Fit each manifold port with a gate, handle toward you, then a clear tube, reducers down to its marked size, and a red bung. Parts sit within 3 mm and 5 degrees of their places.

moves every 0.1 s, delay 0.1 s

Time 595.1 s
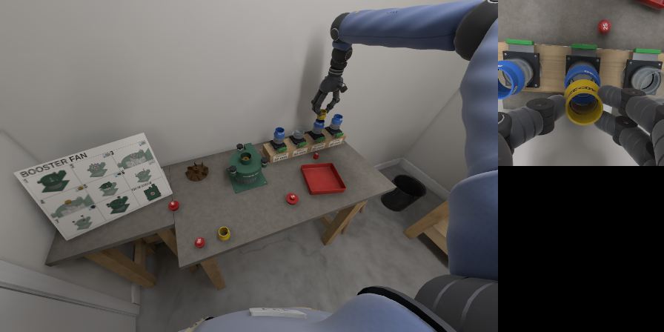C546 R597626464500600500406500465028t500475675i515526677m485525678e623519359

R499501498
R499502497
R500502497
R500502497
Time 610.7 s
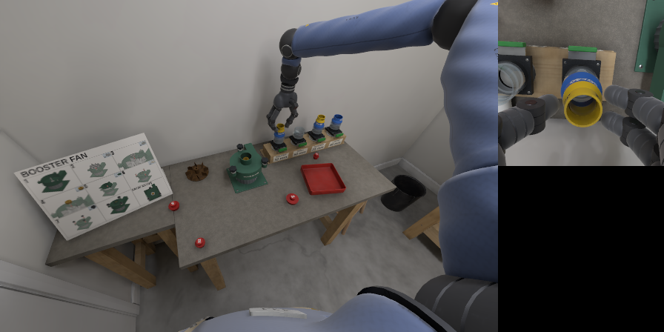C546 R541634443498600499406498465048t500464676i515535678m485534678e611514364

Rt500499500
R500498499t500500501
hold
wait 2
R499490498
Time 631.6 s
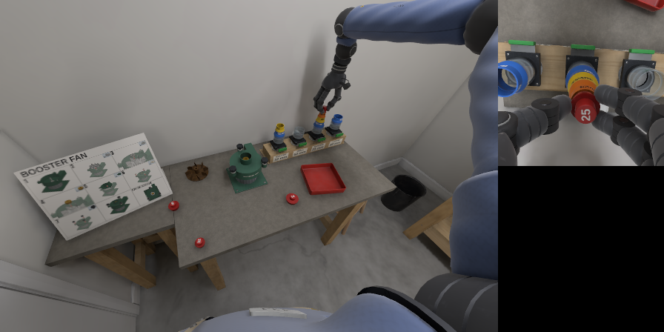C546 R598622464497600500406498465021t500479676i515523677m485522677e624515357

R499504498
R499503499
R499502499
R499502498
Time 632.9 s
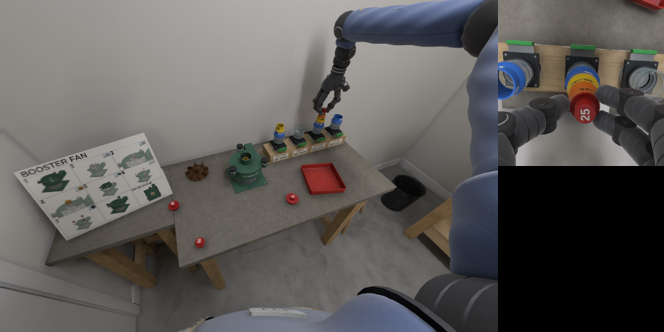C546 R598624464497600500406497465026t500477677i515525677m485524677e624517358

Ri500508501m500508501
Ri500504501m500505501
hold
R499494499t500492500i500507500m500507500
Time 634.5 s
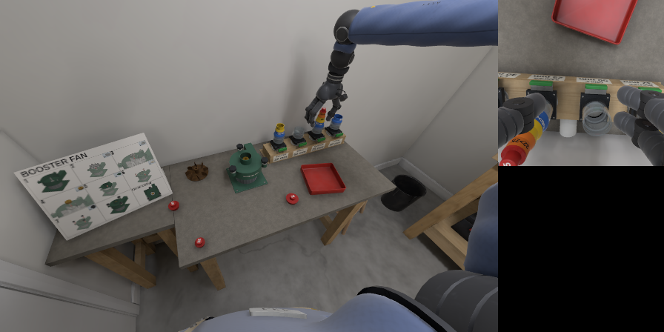C546 R583622434498600501406499465074t500451677i515548678m485548678e643512344

R473523446e514513492
R473523446499500500500e512513494
R473524445e509512496
R473524446
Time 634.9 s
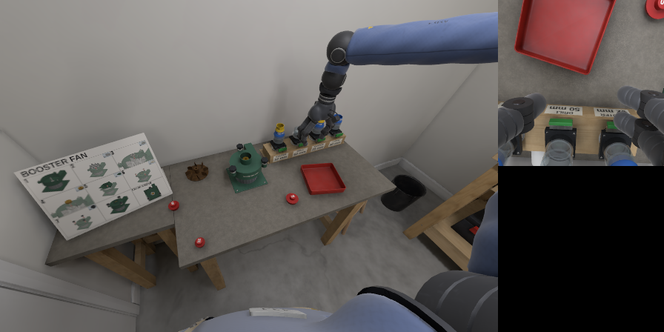C546 R572632412499600501406500465074t500451677i515548678m485548678e649517340

R474524447
R476525450
R477525454499500500500e499512505
R479525459e494510508
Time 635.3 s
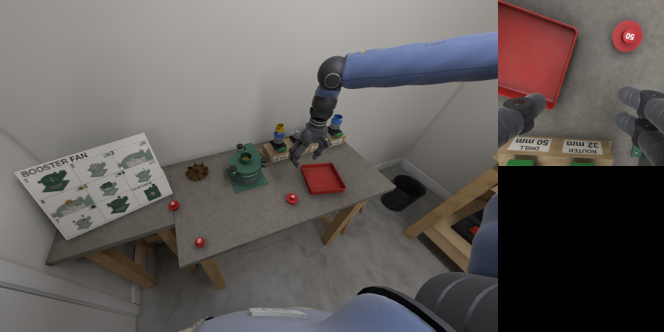C546 R562643390499600501406500465074t500451677i515548678m485548678e651522340

R481525463
R484525468
R487525474
R490525480
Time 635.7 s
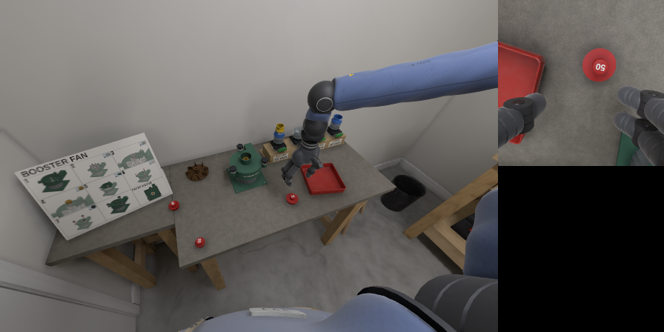C546 R554654374500600501406500465074t500451677i515548678m485548678e648526344

R492524484
R495521490
R497518494e496510504
R499512497500500500500
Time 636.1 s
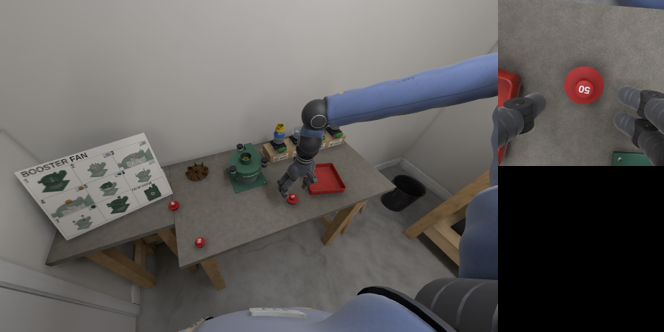C546 R551665368500600500406500465074t500451677i515548678m485548678e645533347

R499505498
hold
hold
hold
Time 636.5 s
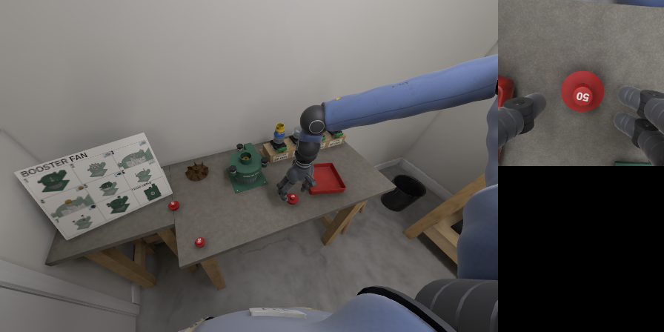C546 R551668367500600500406500465074t500451677i515548678m485548678e644533348

R499501499
R500505498
R500510498
R500513498
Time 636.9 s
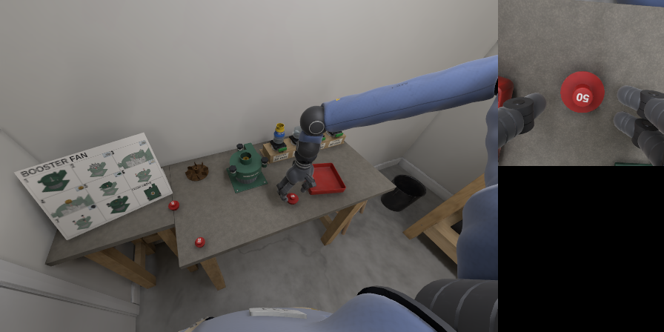C546 R551670367500600500406500465074t500451677i515548678m485548678e644534349

R499514498
R499513499t500504500i500496500m500496500
R499510499t500505500i500495500m500495500
R499506499t500505500i500495500m500495500e505512498
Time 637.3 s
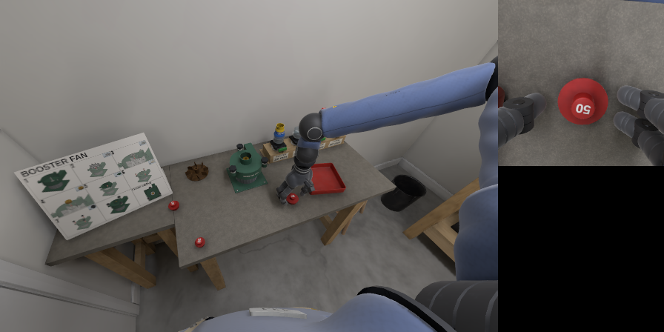C546 R551676367500600500406500465073t500452677i515547678m485547678e644538350

R499503499t500505500i500495500m500495500e504510498
Rt500503500i500498500m500498500e503506498
Rt500507499i500494499m500494499
Rt500502500i500498500m500498500
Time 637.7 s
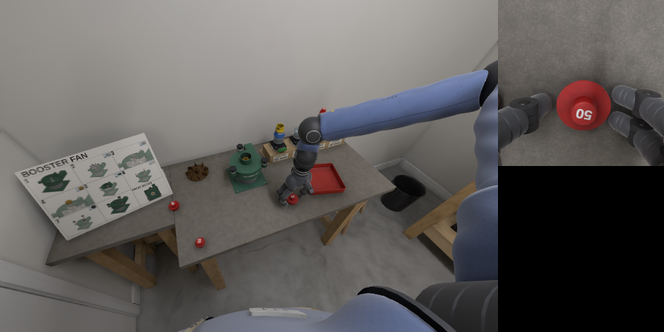C546 R551678367500600500406500465062t500458677i515542678m485542678e644542350

Rt500506499i500495499m500495499
Rt500504500i500494500m500494500
Rt500504500i500490500m500490500
Rt500499500i500501500m500496500
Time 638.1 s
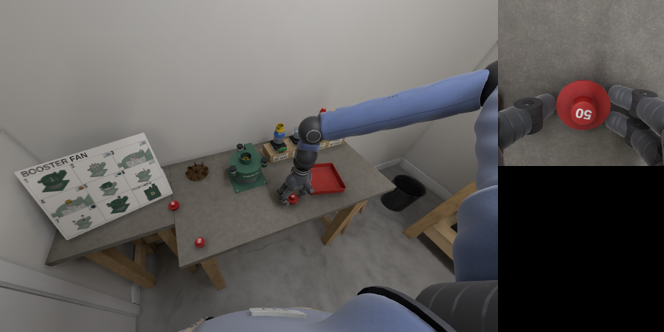C546 R551678367500600500406500465051t500463676i515536678m485536678e644541350

Rt500505499i500499499m500499499
Rt500511498i500496499m500497499
Rt500516496i500490498m500493498
Rt500513497m500491498
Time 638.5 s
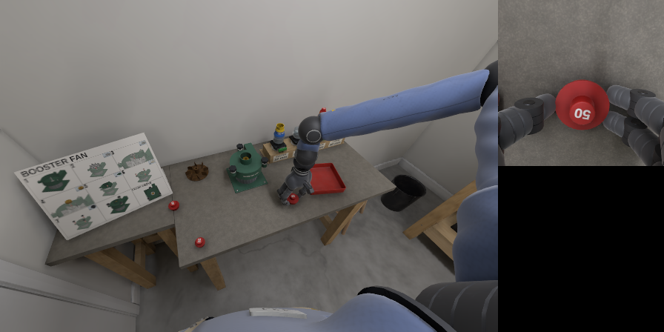C546 R551678367500600500406500465049t500465676i515536678m485535678e644541350

Rt500513497i500488498m500489498
hold
hold
R499490499
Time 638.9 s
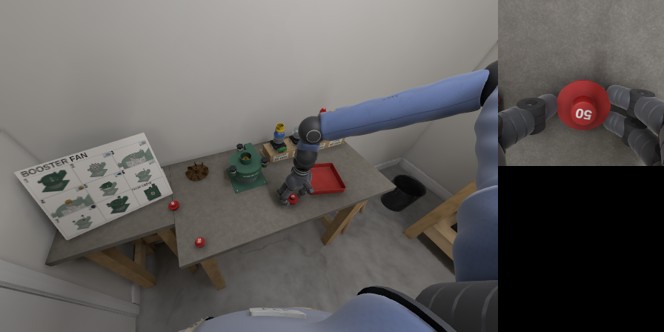C546 R551678367500600500406500465048t500465676i515535678m485535678e644541350

R499480499
R500469501
R501461503e507479491
R501451510e507473490
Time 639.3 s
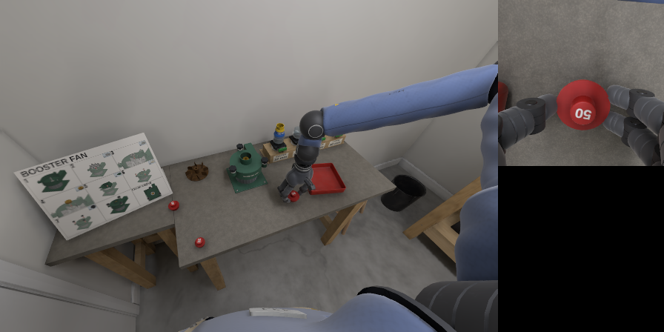C546 R551671367500600500406500465048t500465676i515535678m485534678e646538348

R503444518e506471489
R505444529e506473489
R507450538e501477493
R509458548e496481498
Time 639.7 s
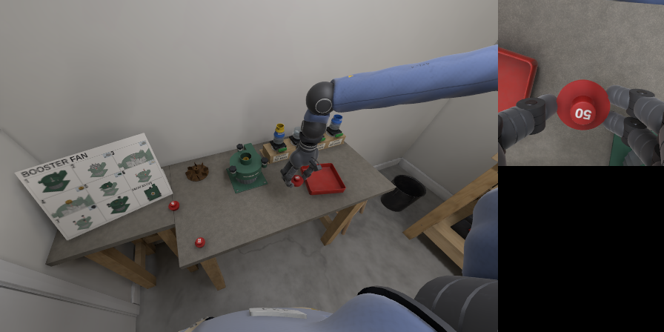C546 R553647377499600500406499465048t500465676i515535678m485534678e649524343

R510466555e491485503
R512476559e488490507
R511482561e485495511
R512488561e481496514
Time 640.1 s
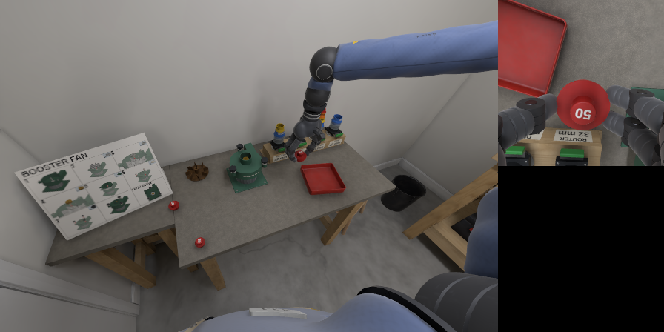C546 R557636398499600499406499465048t500465676i515535678m485534678e645519344

R512491560e479498516
R511493557e477499517
R510496553e476501518
R509498548e476503518
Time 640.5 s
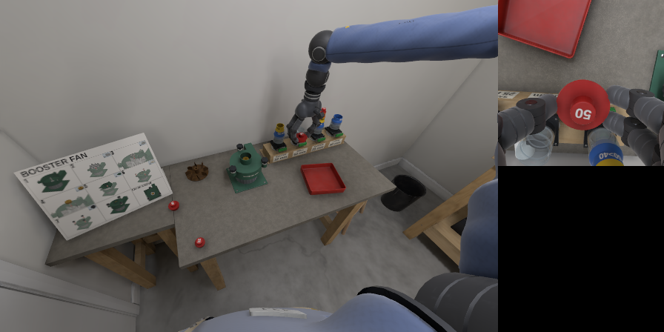C546 R563632426499600499406499465048t500465676i515535678m485534678e634517352

R509499544e476504517
R508501539
R507503534
R505506528
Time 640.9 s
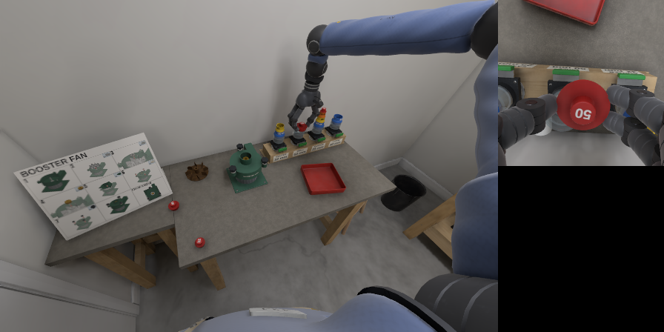C546 R567632445499600499406499465048t500465676i515535678m485534678e625518358

R503509523
R502511514
R501511507
R500507502
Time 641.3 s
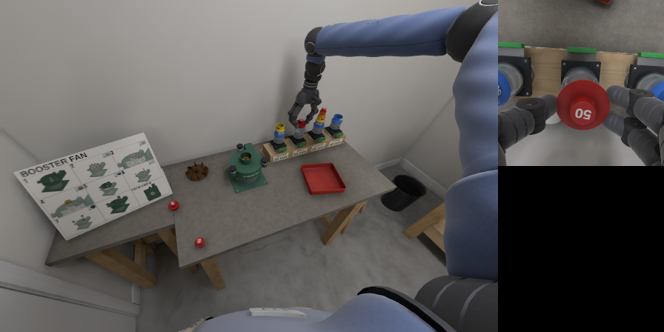C546 R569635453500600499406499465048t500465676i515535678m485534678e621520361

hold
hold
hold
R499499498
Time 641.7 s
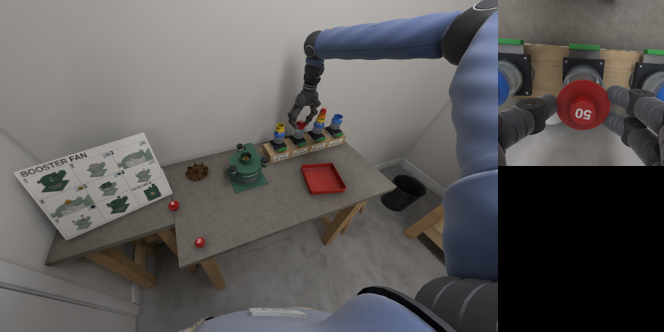C546 R569638454500600500406500465048t500465676i515535678m485534678e620522361

R499501497
R499503497
R499504497
R499503498
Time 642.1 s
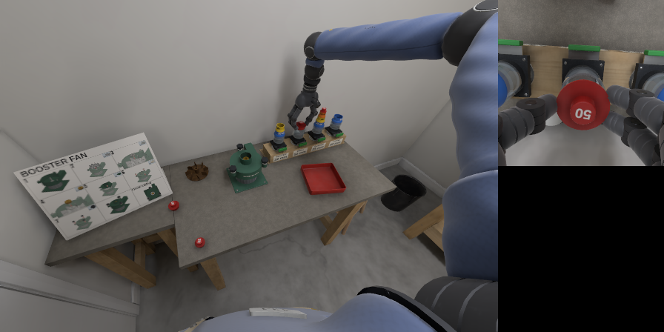C546 R569639454500600500406500465048t500465676i515535678m485534678e621523361

R499503498
R499503498
R499503498
R499503499
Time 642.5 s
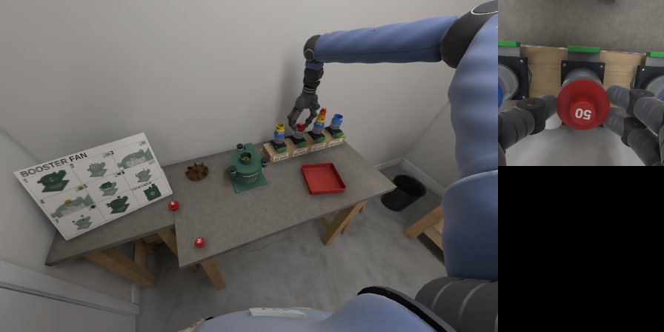C546 R569641453500600500406500465048t500465676i515535678m485534678e621524362

R499504499
R499504499e495504504
R499504499e495504504
R499503498e496503503
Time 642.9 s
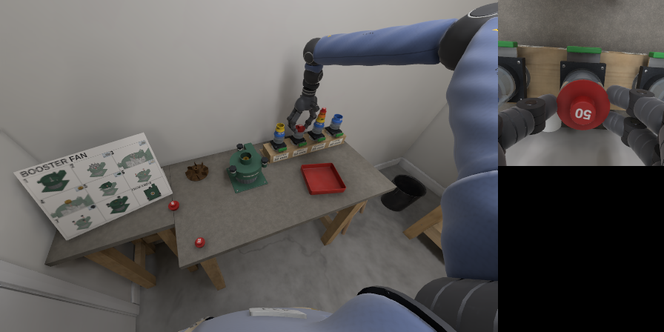C546 R569643453500600500406500465048t500465676i515535678m485534678e621525362

R500504498e497506503
hold
hold
R500502498t500510498i500492499m500493499
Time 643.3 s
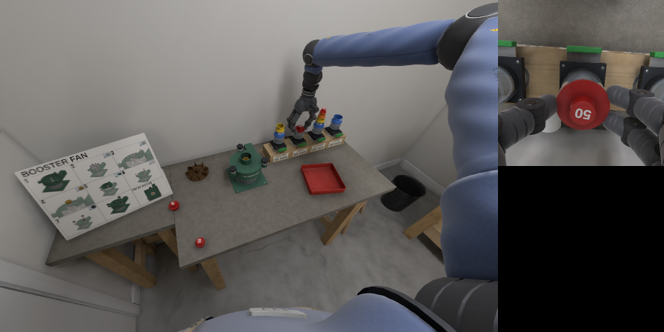C546 R569644454500600500406500465047t500465676i515535678m485534678e620525363

R500501498t500503500i500497500m500498500
R500500498t500499500i500501500m500501500
R500499498t500498500i500502500m500502500
R500498498t500497500i500503500m500503500
Rt500496500i500504500m500504500
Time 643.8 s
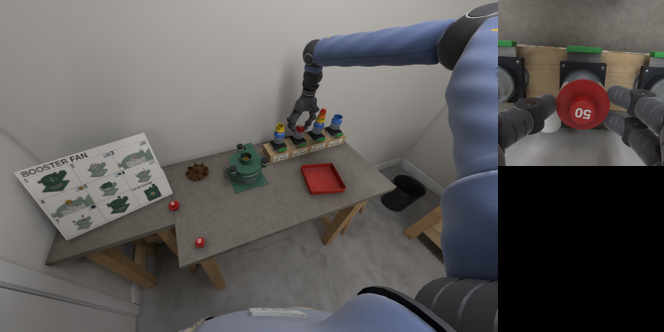C546 R569644454500600500406500465051t500463677i515537678m485536678e620525362

Rt500491500i500509500m500508500
Ri500507500
hold
R499497499i500501500
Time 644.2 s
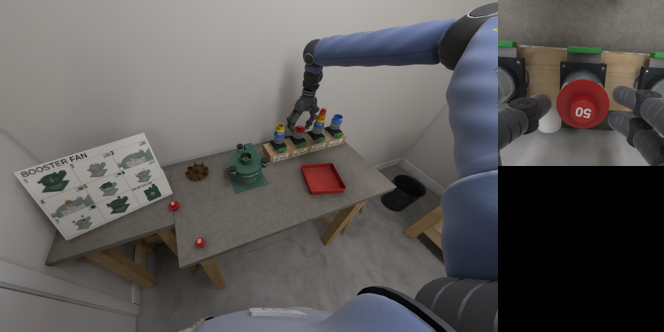C546 R569644453500600500406500465066t500455677i515544678m485543678e621524362

R499490499
R499481498m500501500
R498469496
R495461494t500504500i500496500m500496500
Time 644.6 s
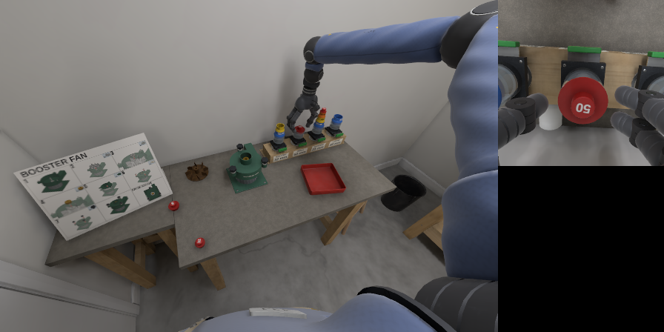C546 R569641453500600500406500465069t500454676i515545678m485544678e621523361

R487461485t500505500i500495500m500495500e498481496
R478466475t500505500i500495500m500495500
R469476463t500502500i500499500m500499500e500478493
R462487454t500506499i500495499m500495499e500480493
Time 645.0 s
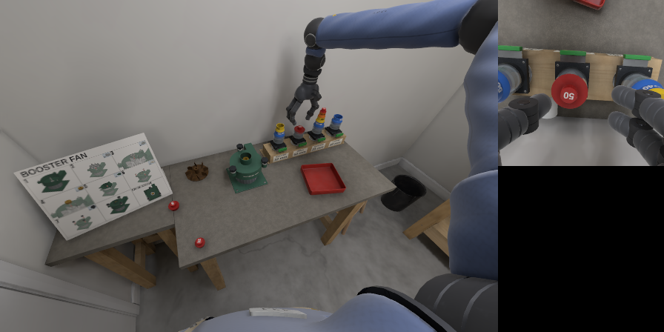C546 R564626448500600501406500465061t500458677i515541678m485541678e623514358

R458496449t500503500i500498500m500498500e500489496
R457503449t500507499i500494499m500494499
R457509449t500499500i500500501m500501500
R457512449e495506505
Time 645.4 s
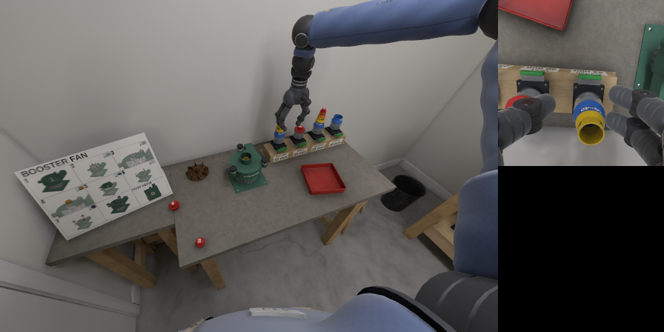C546 R548623428500600501406501465053t500462676i515538678m485537678e624508355

R456513448e491505507
R456512448t500498501i500501500e488506509
R456512448e485508511
R457512449e482508512
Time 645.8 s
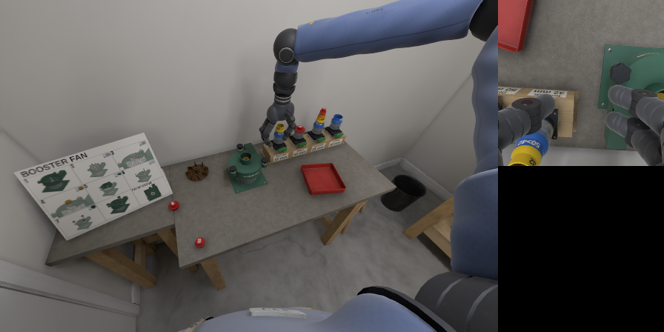C546 R530629407501600501406501465055t500461676i515538678m485538678e620509358

R457513449e479508513
R457513449e475508514
R456512449e471508515
R457512449e467508516
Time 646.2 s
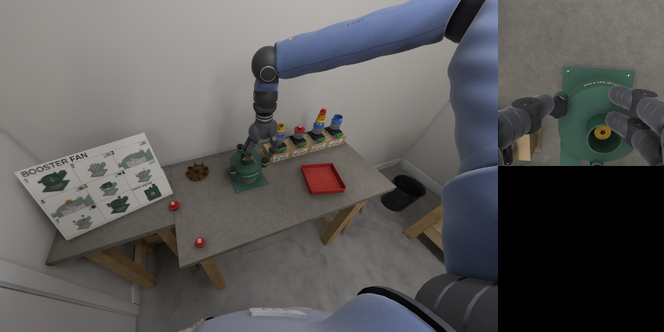C546 R512634386501600501406501465056t500460677i515538678m485538678e610511363

R457513449e464509516
R457512449e460509516
R457513448e456512516
R457511449e452510514
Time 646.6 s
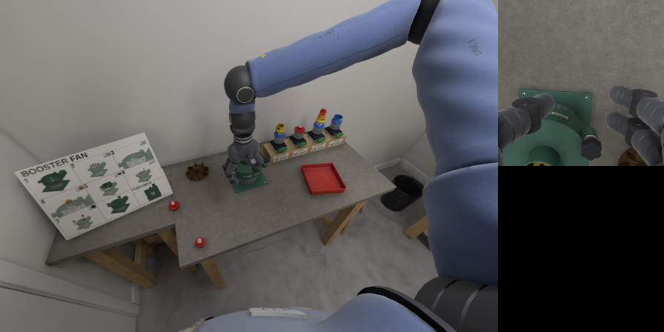C546 R495640365501600501406501465056t500460677i515538678m485538678e593513370

R458513449e450512513
R459513450e447513511
R460514453499500501500e448516509
R463516456e449517506
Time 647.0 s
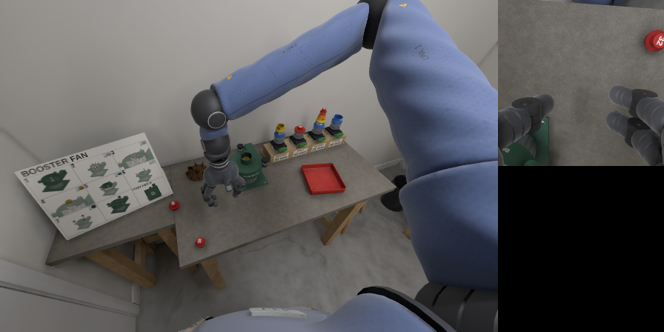C546 R477646344500600501406501465056t500460677i515538678m485538678e569517376

R467518460e452518504
R471519464
R475520469
R479521474
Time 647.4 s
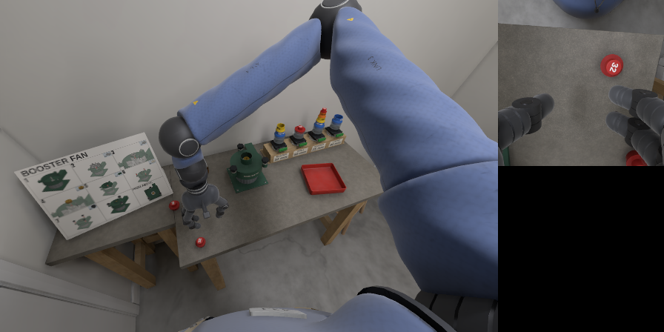C546 R464653327500600500406500465056t500460677i515538678m485538678e547524378

R484522481
R489523487
R494521492
R496517495e495514501
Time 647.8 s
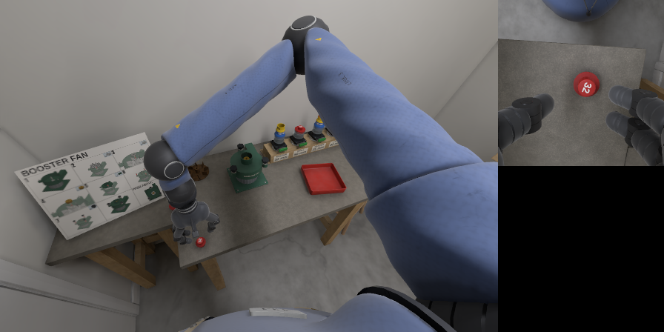C546 R457663319500600500406500465056t500460677i515538678m485539678e534533378

R498509498
R499503499500500500500
hold
R500499499
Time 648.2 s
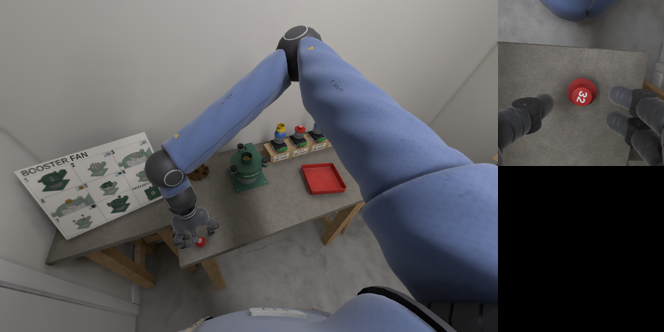C546 R456668318500600500406500465056t500460677i515538678m485539678e532536378

hold
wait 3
R500500499
hold
hold
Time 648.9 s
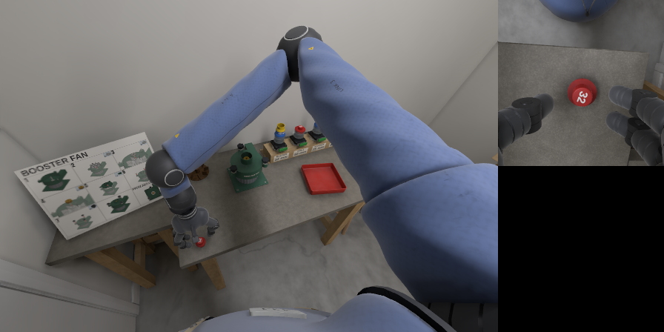C546 R456668318500600500406500465056t500460677i515538678m485539678e532536378

R499499499
R499500499
R499503499
R500508499
R500512498
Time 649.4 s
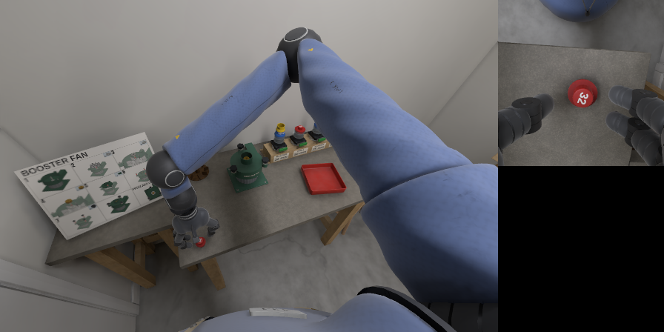C546 R456669319500600500406500465056t500460677i515538678m485539678e532537378

R500513498
R499514499
R499512499t500506500i500495500m500496501
R499509498
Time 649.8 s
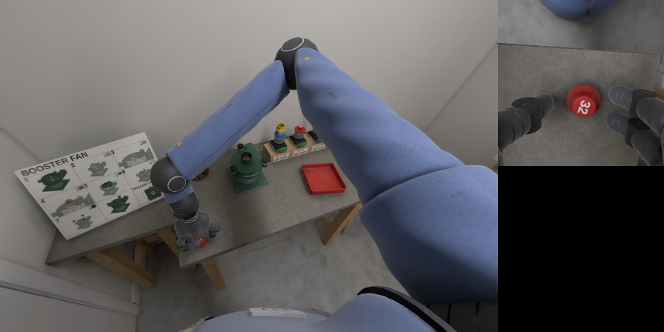C546 R456676318500600500406500465055t500461677i515538678m485538678e532543378

R499505498t500506500i500495500m500495501
R499502499t500505500i500495500m500495500
Rt500503499i500498499m500498499
Rt500507498i500494499m500495499
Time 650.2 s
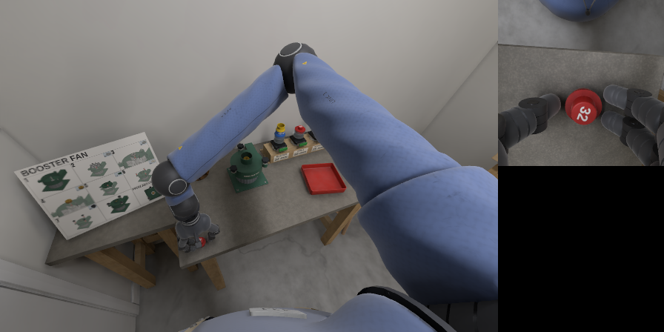C546 R456678318500600500406500465042t500468677i515532678m485532678e531545378

Rt500507500i500493500m500492500
Rt500510500i500489500m500489500
Rt500501501i500498501m500497501
Rt500502499i500499499m500500499
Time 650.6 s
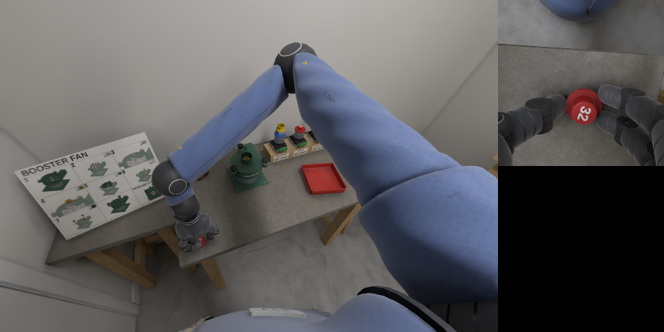C546 R456677318500600500406500465031t500473677i515527679m485526679e531545378

Rt500507497i500496498m500497498
Rt500511496i500493497m500494497
hold
Rt500511496i500490497m500491497
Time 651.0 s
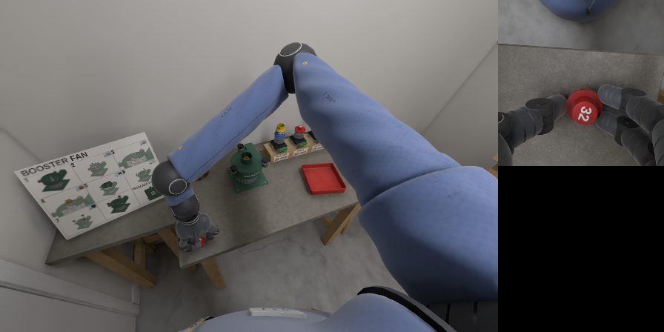C546 R456678318500600500406500465030t500475676i515527678m485527678e531545378

Rm500491498
Rt500512496i500490497
Rm500491498
R500495499
